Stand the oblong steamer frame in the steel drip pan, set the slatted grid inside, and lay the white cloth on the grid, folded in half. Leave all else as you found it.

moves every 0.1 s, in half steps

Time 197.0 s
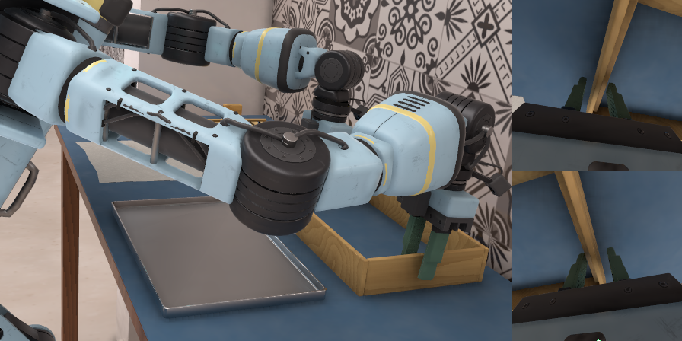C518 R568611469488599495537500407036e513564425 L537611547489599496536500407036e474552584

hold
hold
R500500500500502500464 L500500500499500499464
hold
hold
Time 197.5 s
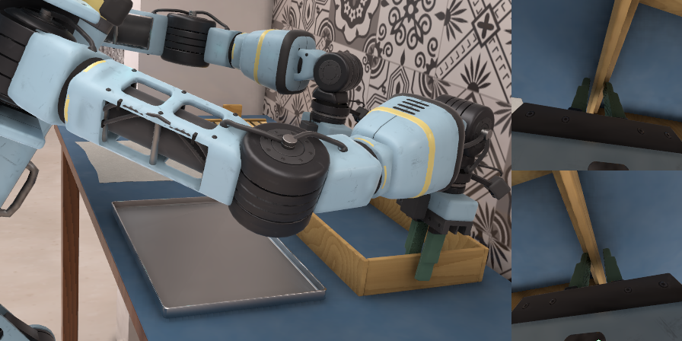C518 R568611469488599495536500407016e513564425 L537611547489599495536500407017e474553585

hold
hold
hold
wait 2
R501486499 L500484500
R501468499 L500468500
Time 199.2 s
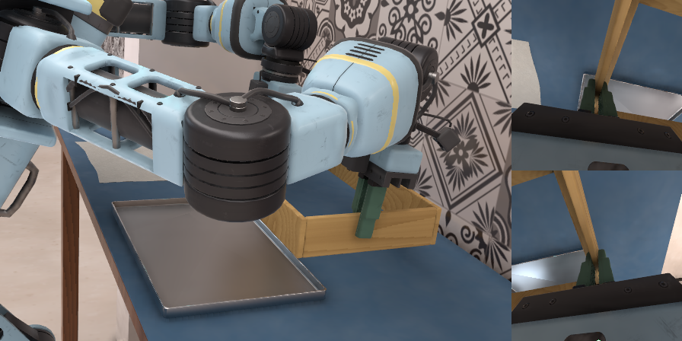C518 R542592456489599495536499407008e500550399 L511592534490599496536500407008e472547598

R406506452 L406506450e497516505
R406510452 L406510450500500503500e500514497
R408518454500500503500 L409518450e502518490
R412526456 L412526453e504522483
R417532459 L416534454e504526480
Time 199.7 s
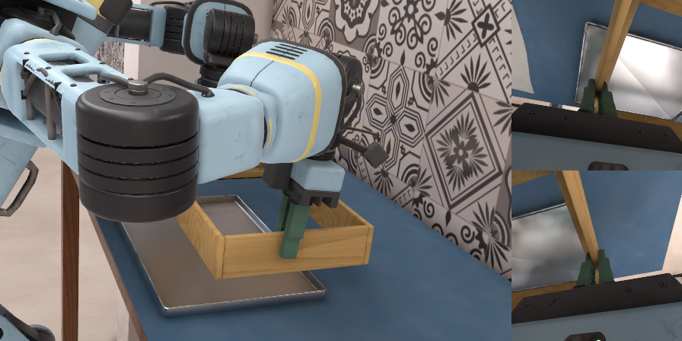C518 R517596443489599496536500407008e480545382 L486596522489599496536500407008e471551597

R426534462 L424538458e504524478
R442526471 L442530466
R461516481 L463520477
R481508493 L481510488
R494502500
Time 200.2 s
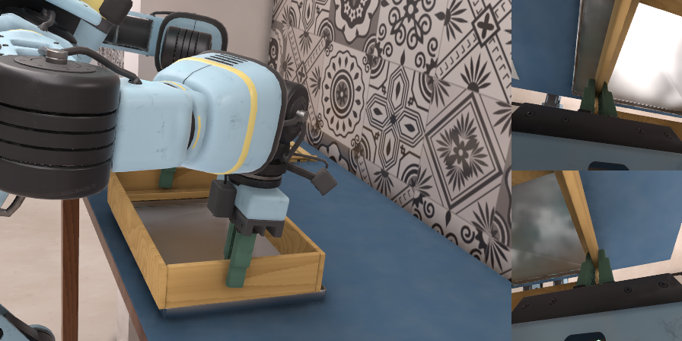C518 R504602436489599495536499407008e466540376 L472602515489599495536500407008e472555593

hold
hold
R504500513 L504502507
R506502524 L506504522
R508506539 L508506536
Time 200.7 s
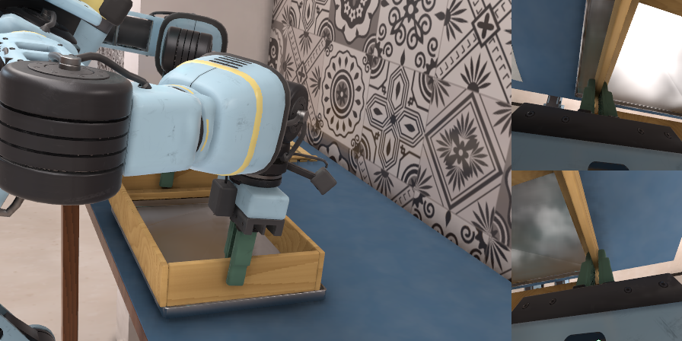C518 R504603439489599495536499407008e468541377 L473603518489599495536500407008e471556595

R509508546500498500500 L508508544500498500500
R506512540 L506512540
R504514526 L506514527
R502520511 L504520513
R500524503 L503524503
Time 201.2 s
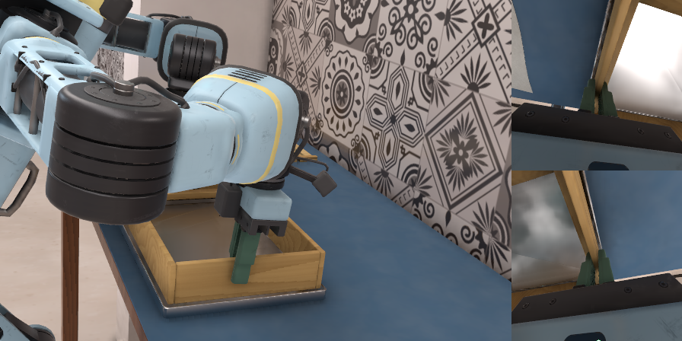C518 R505608447489599495536500407008e477546381 L474607525489599495536500407008e468558603

R500522500 L500522500
R500516500 L500516500
R500508500 L500508500
hold
hold
R499506499500500500522 L500504500501498501522
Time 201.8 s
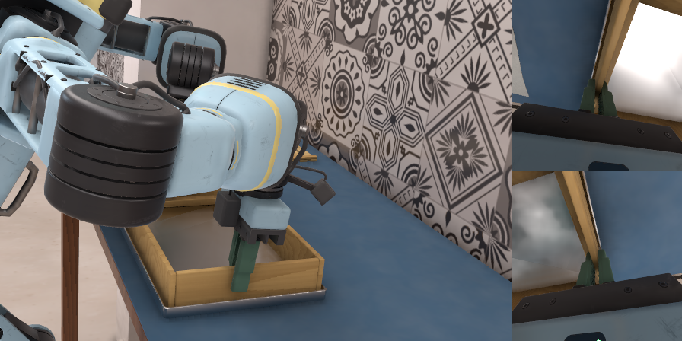C518 R506610447489599495537499407008e477546381 L474609525489599495536499407008e468560603

hold
L500504500
L500500500500500500500
R500490500 L500492500
R501476501 L500478500
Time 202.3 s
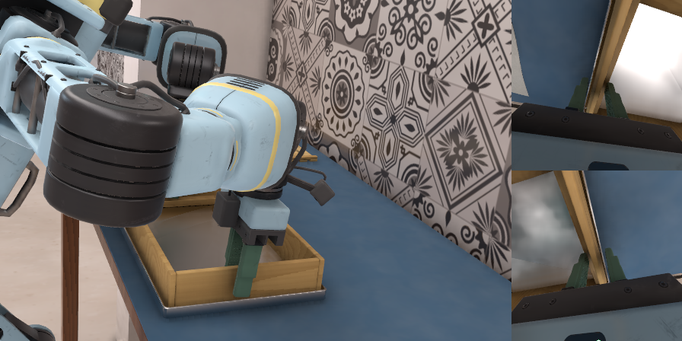C518 R505609447489599495537499407030e477546381 L474609525489599496537500407030e468560603

R501458501 L499460499
R500442500 L499442499
R500440500 L499440499
R500454500 L500452500
R500474500 L500472500
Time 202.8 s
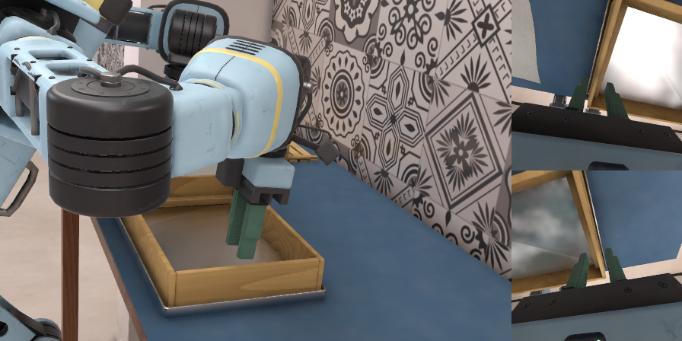C518 R505596447490599495537499407030e477544380 L474596525489599496537500407030e469553603

R500490500 Le501486501
R500498500
L500500500
hold
B500503500
B502509500
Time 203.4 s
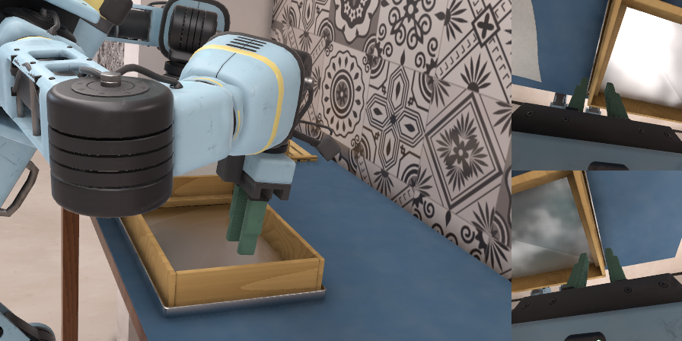C518 R505595447489599495537500407030e477544381 L474595525489599496537500407030e469551603

B504517500
B506524500
B506526500
B505523500
B503515500
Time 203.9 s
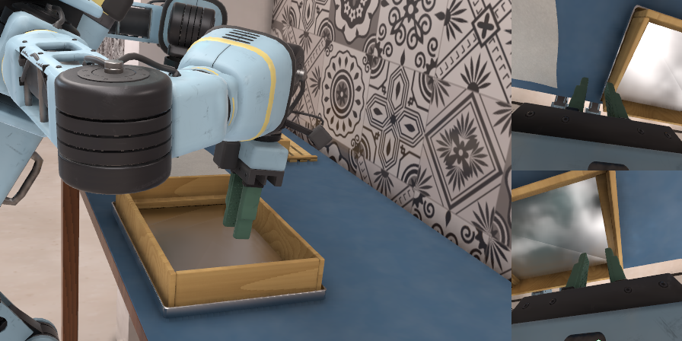C518 R504595459489599495537499407030e475544392 L472595537489599495537500407030e468551614

hold
hold
R501502499500500500504 L501500499500500500504 B500500500
R503500516501496499500 L502500514500504500500
R505500539503490497503 L505500536500512500503
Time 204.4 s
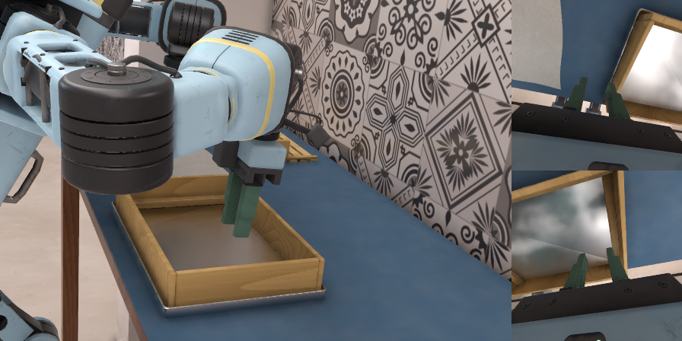C518 R504595462490599495538500407034e476545395 L472595539489599496536500407034e467551617

R508500563506480497500 L511502560499520499500
R513502583509474498504 L516502580499526499504
R517502600509470498500 L518502594499530499500
R516502607509468495504 L519502602499534499504
R517502609509466495500e576530585 L519502602500534497500
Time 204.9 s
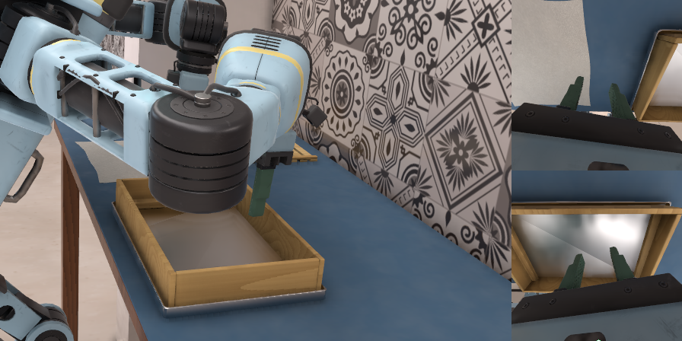C518 R507596485493600500558504419045e495553410 L476596561490599497512498401045e457552634

R516502607510466496503e568522587 L519502602500534497503
R516502607510468496500 L519502602499534496500
R516504607512468495504 L519502602497534497504
R516502607512468495500 L519502602499534499500e442490549
R516502607512468495504 L520502600500534497504
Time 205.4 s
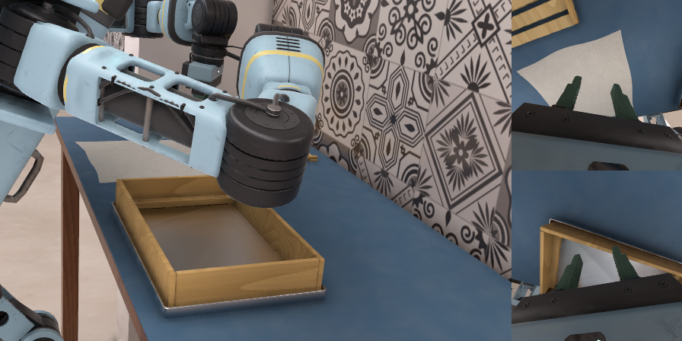C518 R512597514495600508580508441052e510559434 L481597588492600499480497402052e441551651

R517502609512468495500 L520500600500534497500
R516502607509468495503 L519502602500534497503
R516502607509468495500 L519502602500534497500
R516502607512468495504e514498587 L519502599499534496504
R516502607512468495500 L519502599499534496500
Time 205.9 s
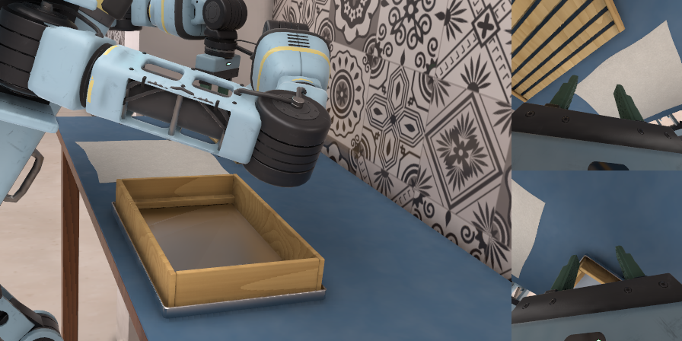C518 R516597543495599515595509469063e517561459 L486597616494600500451497413063e427550660

R516502607512468495503 L519502602500534497503
R516502607512466495500 L519502602500534497500e470490514
R517500609512468495504 L520502600500534497504
R516500607510468493500 L519502599500534497500
R516502607510468493503 L519502599499534496503
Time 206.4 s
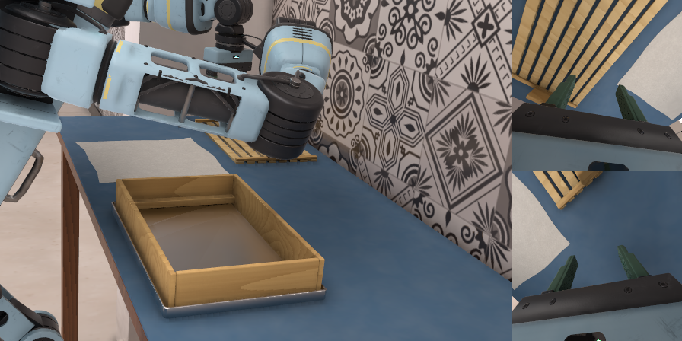C518 R520598572494597523600507500070e516560484 L491598643496600500426498433070e420549663

R517502609512468495500 L519502602499534496500
R517502606512468495500 L519502602502534496500
R514500600512470495500 L518502594502532496500
R513500593510472496500 L517500584500530497500
R513500572507480496500 L513500566500524497500e513488496
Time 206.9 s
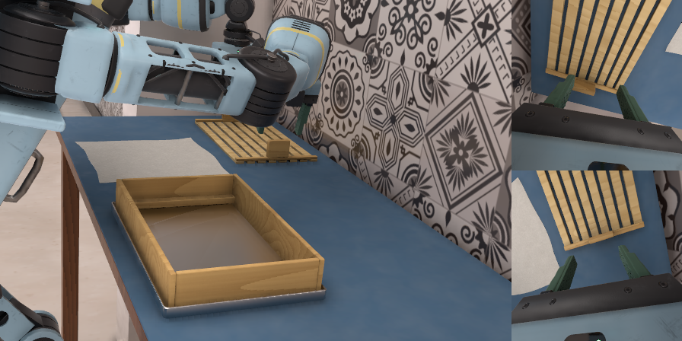C518 R523599599489595529596502529073e506556511 L496598669499600500409499458073e421549663

R510498550506486497503 L510500544500516497503e510490496
R507498523 L505498520501508499500
R504498507
hold
R501500499501500499500
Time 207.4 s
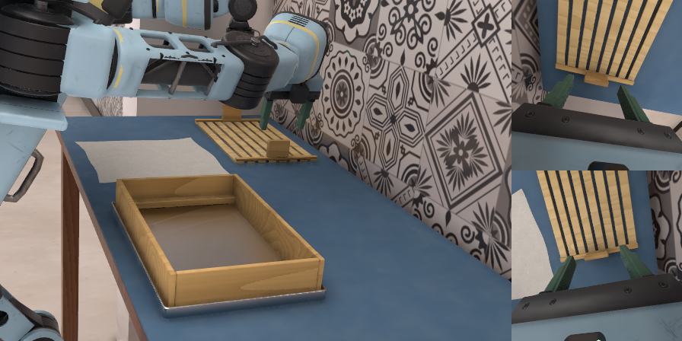C518 R524598606488595530593501536076e501553519 L497598674500600500406500465076e422547662

hold
hold
hold
R497516505 L500516503
R492532510499502499500 L498534507
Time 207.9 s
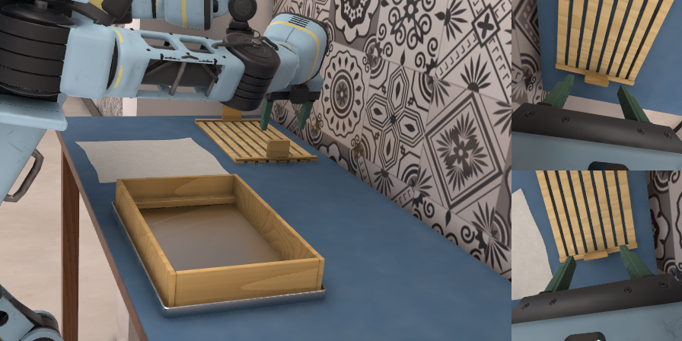C518 R524599606488594531593500536076e501554518 L497599675500600500407500465076e422548662

R491550511 L498554507
R494558508 L500560506
R497550503 L500552503
R499534501 L500536500
R500518500 L500518500
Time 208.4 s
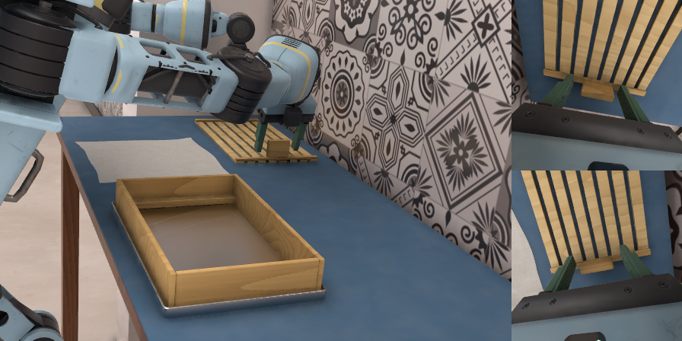C518 R523612608489595530594500535076e498560520 L497613676500600500406500465076e422553662

hold
hold
R501500499500500500460 L499500499500502500460
R501500499500500500460 L499500499500502500460
R500500500500500500460 L500500500500500500460
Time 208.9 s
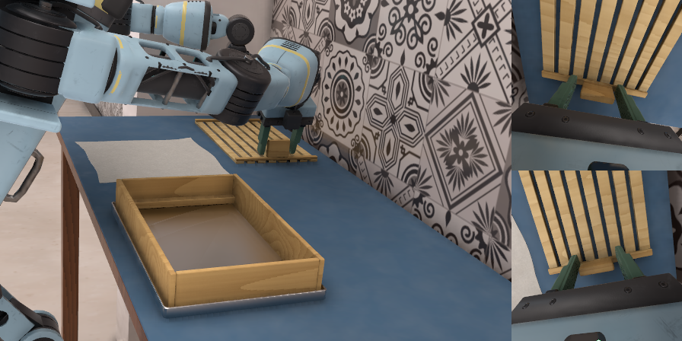C518 R523613608489595530594500535054e498560520 L497613676500600500406500465059e422554662

R500500500500500500460 L500500500500500500460
R500500500500500500490 L501500501500500500490
R500500500500500500490 L500500500500500500490
R500500500500500500490 L500500500500500500490
hold
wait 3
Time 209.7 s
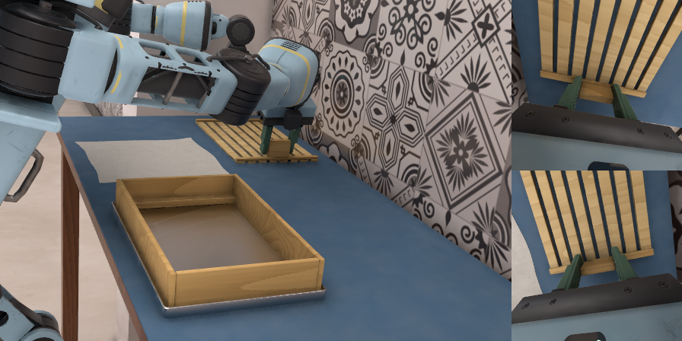C518 R523613608489595530594500535049e498560520 L497613676500600500406500465050e422554662

R500484500e506486497 L500484500
R500466500 L500466500
R500440500 L501440499
R499424496 L499424496
R497426479 L498426477e496468504
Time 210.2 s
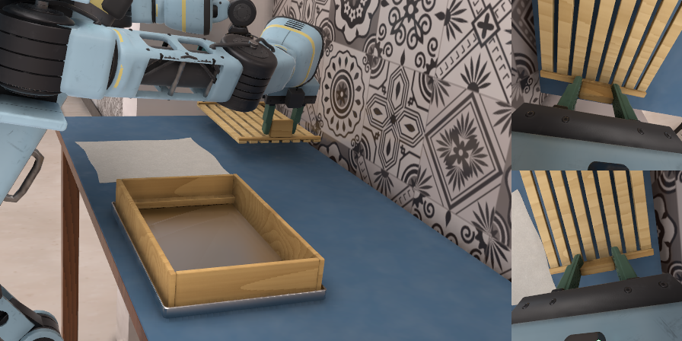C518 R523599607489595530594500535049e500554519 L497600675500600500406500465050e422549662

R494442457 L497440457e493476504
R492466429 L497464428e490488504
R492486405 L495486405e494496503
R490500393 L493500391e496504501
R490502390e537520389 L492502389497498500500e504504499
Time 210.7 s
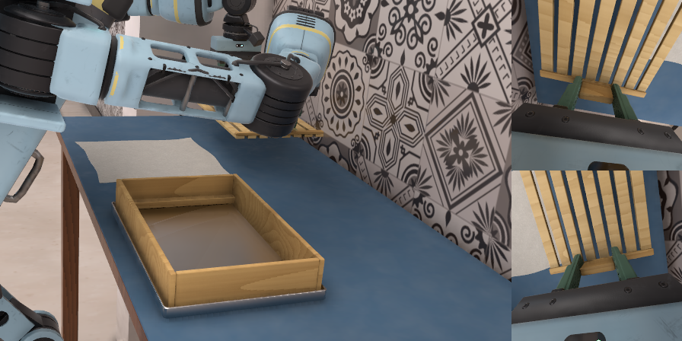C518 R521593584490595531594499534049e513557496 L496594652500600501406501465050e420546663

R487504390500498503500e528516391 L492502389
R489502389 L492502389
R489504389 L492504386
R492502389 L493502388
R490502390500498503500 L493502388
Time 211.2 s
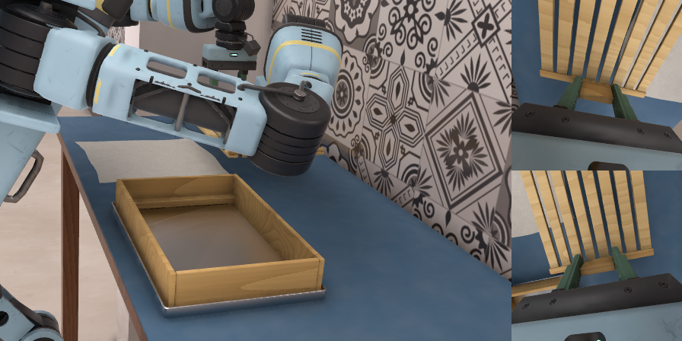C518 R519593555490595531594499535049e517561467 L493594623500600501407500464050e426548661

R490502390 L493502388e550498474
R489502389e482500393 L493502388499500501500
R489502389e473496390 L493500388
R490502390e466494393 L493500388
R490504390e459494397 L493504388
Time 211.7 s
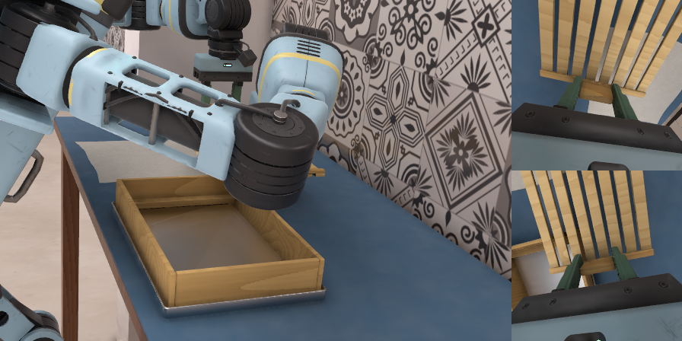C518 R517594525489595531594499535049e511561437 L491594593500600500407500464050e440548652

R492502392499498501500e453486400 L493502388
R490502390e444478399 L492502386
R489502392 L493502388
R489502392 L493500388501500499500
R492500392 L493500388
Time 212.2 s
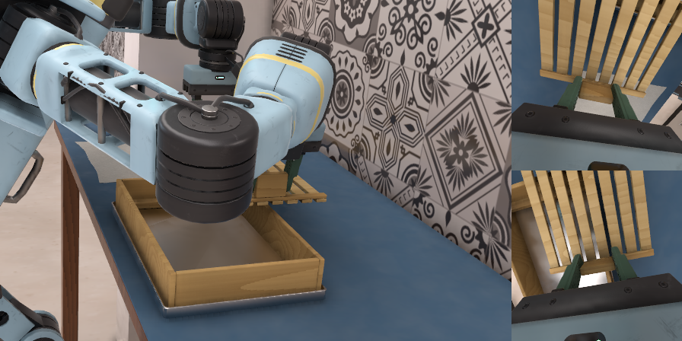C518 R515594495489595530594499535049e494555410 L488595563500600500407500464050e457549635

R492502392 L493502388
R492502392 L495502386
R491502395 L493502388
R491500398 L494500392
R491500406 L495500399
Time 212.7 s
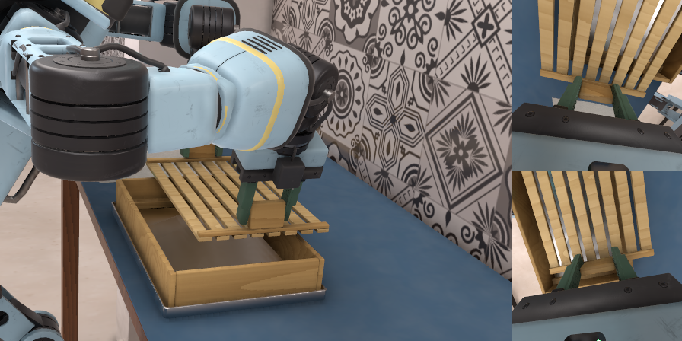C518 R512594466489595530593500536049e470542392 L486595534499600500407500463050e470550611

R494500430 L497500422
R497502455 L499500448
R498502480501500501500 L501500475499500499500
L503500489
hold
hold
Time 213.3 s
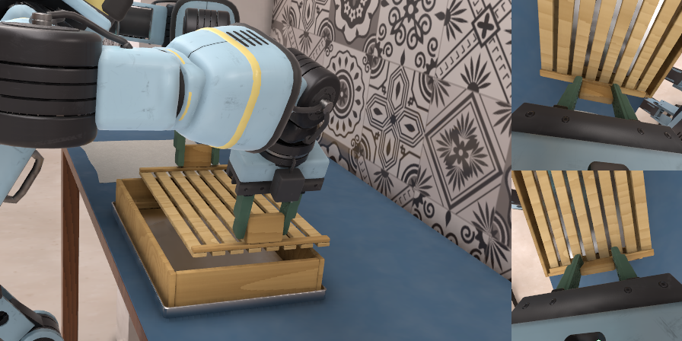C518 R512594456489595530593499536049e460535389 L485595525499600500407500463050e472550599

R490502501 L492500494
R479504497501498501500 L481502490
R473508494 L475504490499498499500e500498497
R475512496e483496496 L479510492
R485524498 L490522495
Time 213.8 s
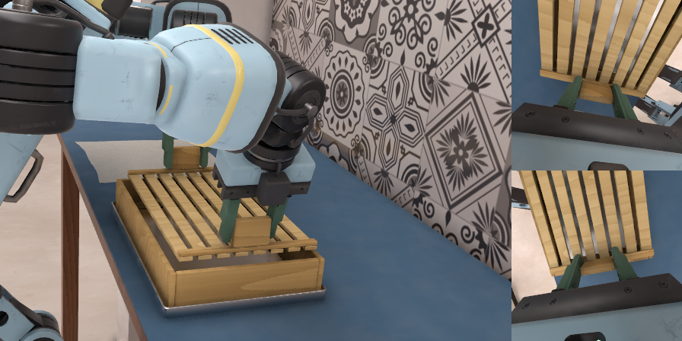C518 R507595455489595530593499537049e456533387 L480596523500600500407500463050e472550599

R496534501 L499532499
R500540503 L503536500
R501540501 L506538500
R501534501 L506532500
R500524503 L504524499
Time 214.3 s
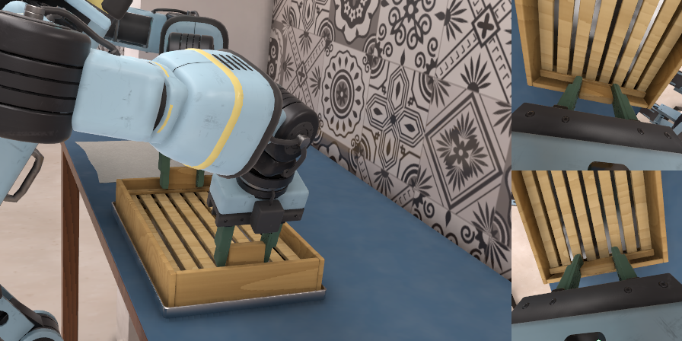C518 R506605455489595530593500537049e457534388 L479606523499600500407499463050e472555599

R500514503 L503512500
hold
hold
hold
R500502503500500500518 L504506502499498499518
hold
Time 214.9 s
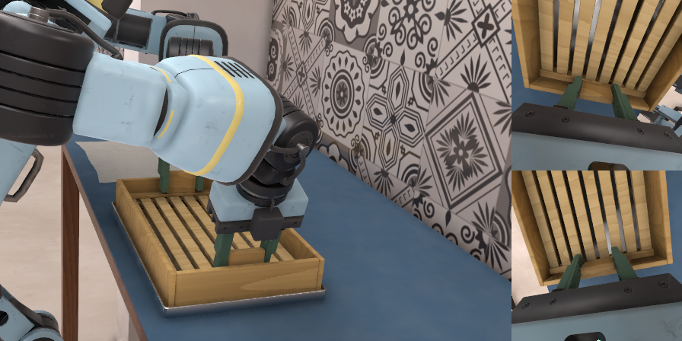C518 R506606455488595530593500537052e458534388 L479606523499600500407499463051e472555599

hold
hold
R500492500 L501490501
R499478499 L500476500
R496460501 L499458501
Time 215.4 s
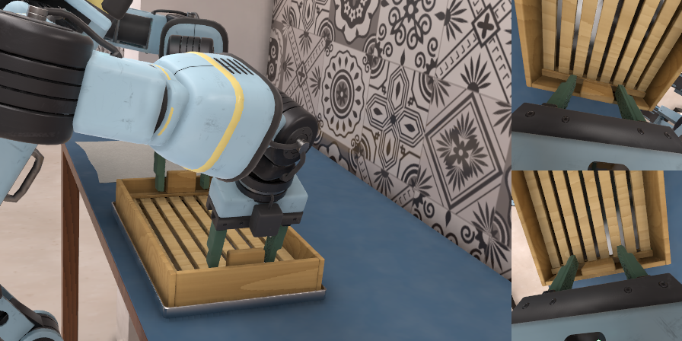C518 R506604455488595530593500537067e457534388 L480605523500600500408500462068e472555599

R495444507 L497444505
R490444525497498500500 L492444521
R483460550494498500500 L486460542
R475480574493500501497 L480478561500500503497
R470494592492500500497 L475492577
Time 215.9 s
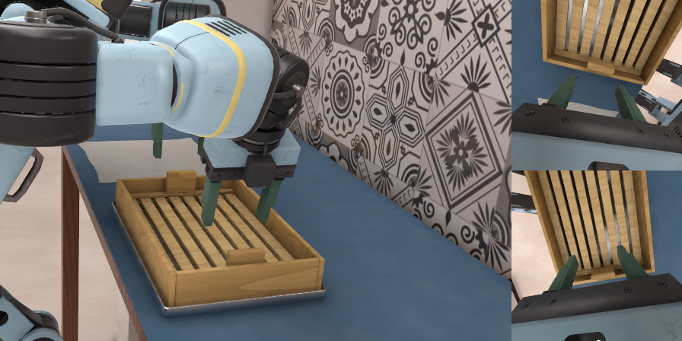C518 R502593465488596527593501537064e462536389 L477593531500600500408500462065e471550607

R466502600492498500500 L473502584500500503500e471502585
R465506602492498500500 L471504585498500504500e466502585
R465506602490500501500 L473504584
R465504602490500501500e619568600 L473504584500500503500
R466504603490498498497e613554617 L471504585500500503497
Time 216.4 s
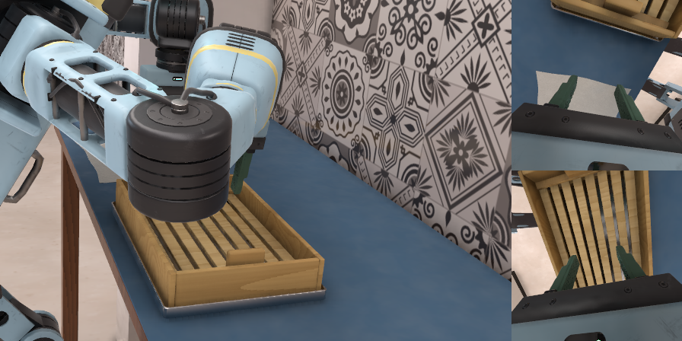C518 R493594492488598519593504538064e491555407 L469594553498600499408497462065e461551629

R465504602490498498497 L471504585498500504500
R465504602492500500500 L471504585498500504500
R465506602492500500500 L471504585
R465506602492500500500e554514647 L471502585500500503500
R465504602492500500500e543484641 L471504585
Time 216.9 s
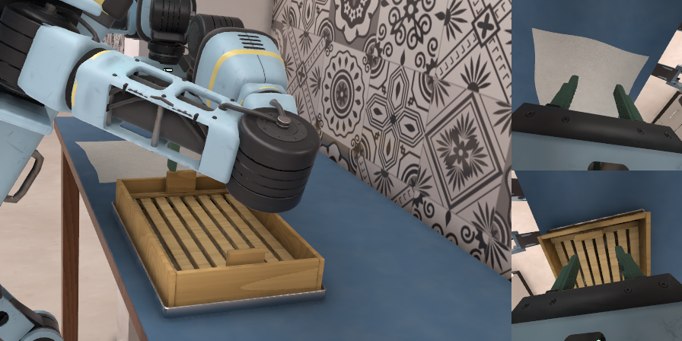C518 R484595520489599510592506538061e513563444 L462595576495600497408495462062e442553650

R466504603492498500497e529476640 L473504584500500503497
R466504603492498500497e515482637 L473504584498500504497
R465504602492500500500e503482632 L471502585
R465504602493500498500e492482626 L471504585500500503500
R468502599493500498500 L472504582
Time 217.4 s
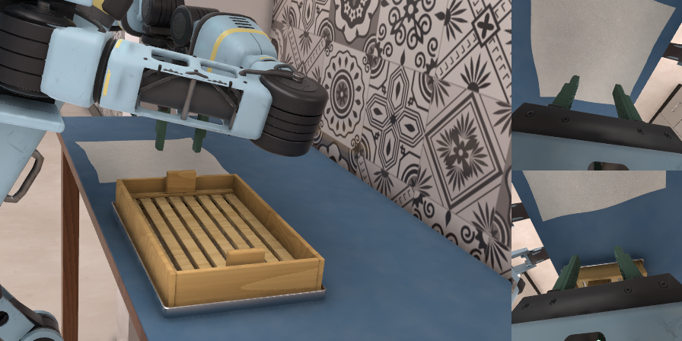C518 R475596548490600501592509538058e517558481 L454596599493600497408492462059e416551664

R469504595493500498500e477476606 L473504578500500503500
R475502579494500500500e477462588 L478502565
R480502556497500500500e481472560 L486502547
R490502531 L492500526500498500500
R498500513500500500500
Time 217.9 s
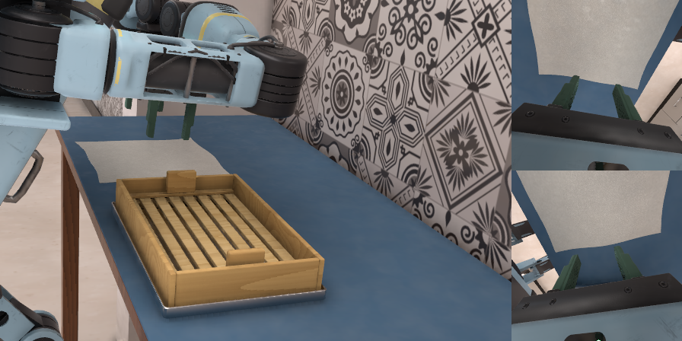C518 R468597566491600496592510537058e512552501 L449597614491600496408490462059e398550668

hold
R500500500
L501500501
hold
L500500500
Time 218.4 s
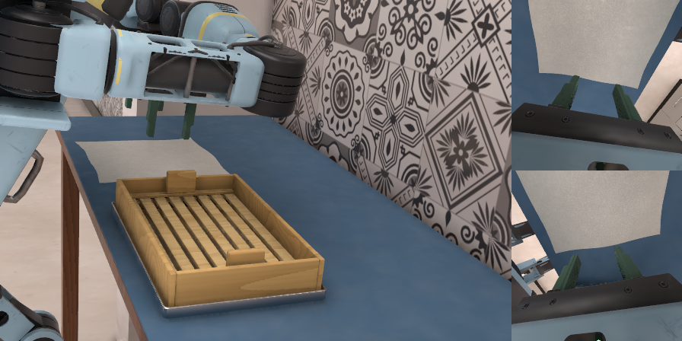C518 R469597566491600496592510537058e511552502 L449597615491600496408490462059e398550668

R500506500 L499508501
R500518503502498496500 L497520503501500499500
R498538507503496495500 L496538504503498495500
R495556510503496492500 L493556504505498490500
R497564511505496490500 L491564505505498490500
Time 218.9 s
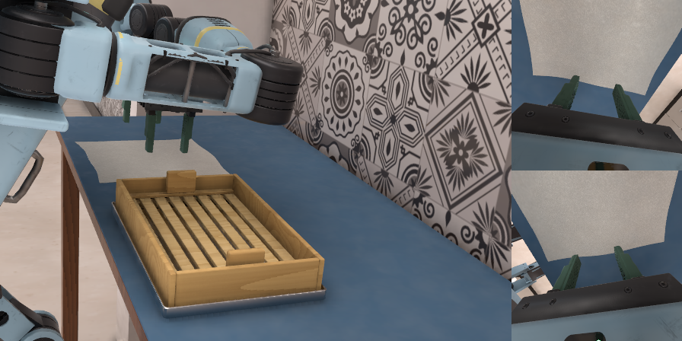C518 R468606568496600498592505540058e510555503 L448606615496600499408496461059e395552668

R498560510505498490500 L491562505503498492500
R500550506505498493500 L494550505502498493500
R500538503 L497538503
R500526500 L499526501
R500516500 L500518500
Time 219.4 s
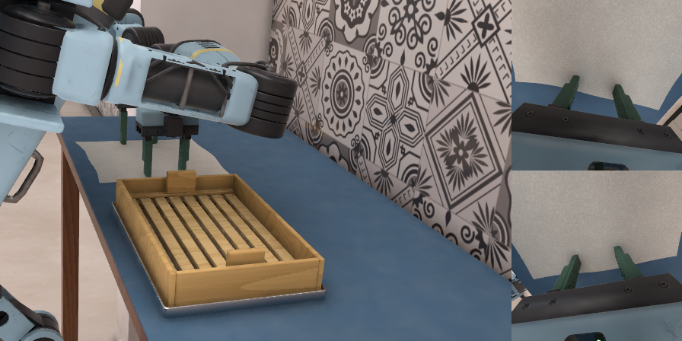C518 R468616569500600500591500541058e509561503 L447617616500600500409500460058e391556668

R500510500 L500510500
hold
R500510500500500500497
hold
hold
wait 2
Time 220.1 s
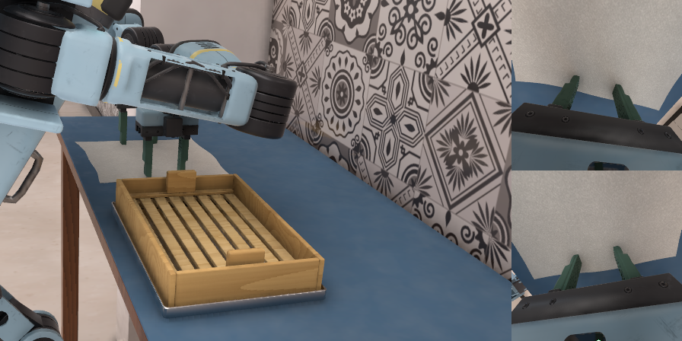C518 R468616569500600500591500541056e509561503 L447617616500600500409500460058e391556668

R500508500500500500490 L500510500499500501490
R500508500501500501490 L500508500497500500490
R503506500501500501490 L500506500496500498490
R503506500503500500490 L500506500496500498490
R500504500503500500490 L500506500497500500490
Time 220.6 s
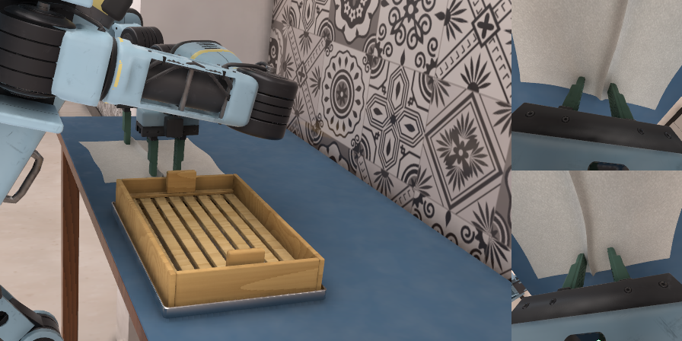C518 R468616569499600502591500541037e509562503 L447616616501600498409500460040e389555668

R500504500501500501490 L501506501497500500490
R503506500501500501490 L501506501497500500490
R503506500504500502490 L500506500497500500490
R500506500504500502491 L500506500496500498490
R500506500501500501491 L499506501496500498490
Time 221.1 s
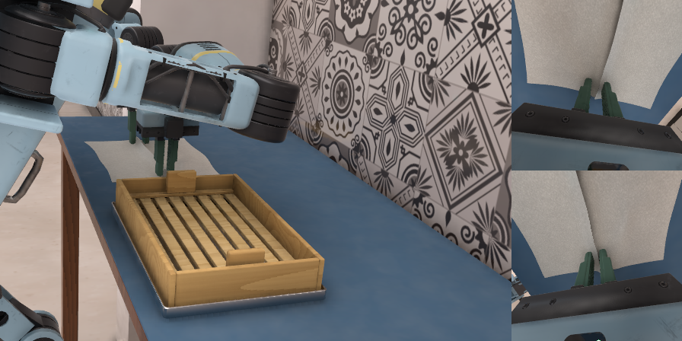C518 R468616569498600504591500541010e510562501 L447616616502600496408500460019e388555668

R501506499500500500495 L499506501497500500491
R501506499500500500495 L497506500499500501494
R503506500 L497506500500500503495
hold
hold
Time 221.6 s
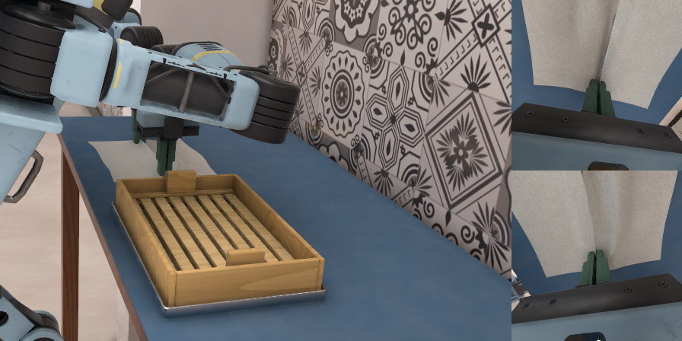C518 R468616569498600505591500541003e510562501 L447616616502600495409500460003e388555668

R501494499499500501500 L497494500
R501480499497500503500 L497480500498500504500
R500458500497500505500e504474502 L500456500498500507500e507480505
R500438500497500508500 L500438500495500510500
R500428500495500510500 L500426500495502510500
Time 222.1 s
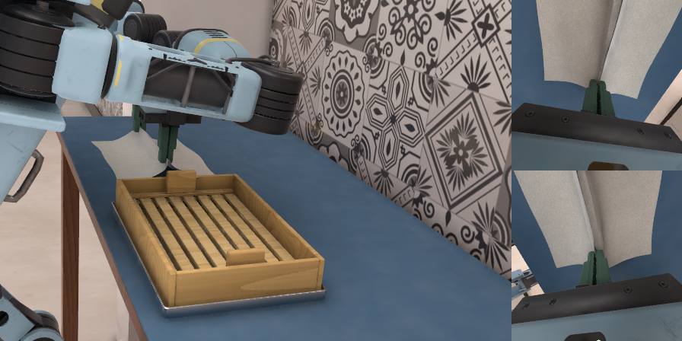C518 R468608569494600503591505541002e511558501 L447608616498600494409495459003e389551669

R500426500495500510500 L499424499495502510500
R500426500495500510500 L500426500495500510500
R500432500495500510500 L500432500495500510500
R500450500495498507500 L500448500497500508500
R500468500497498505500 L500466500498500507500
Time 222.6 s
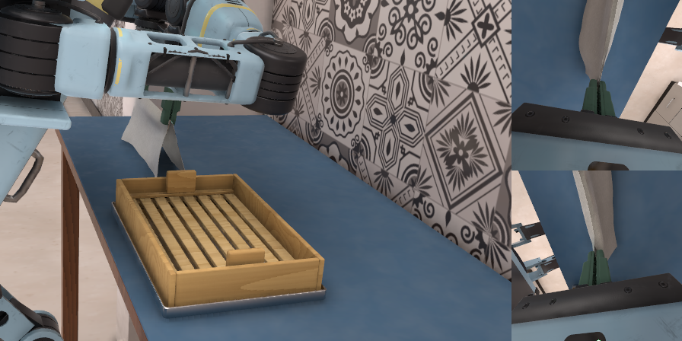C518 R468590569485599499590514541002e511550502 L447590616490599490409487460003e393547669

R500484500 L500484500
hold
hold
hold
hold
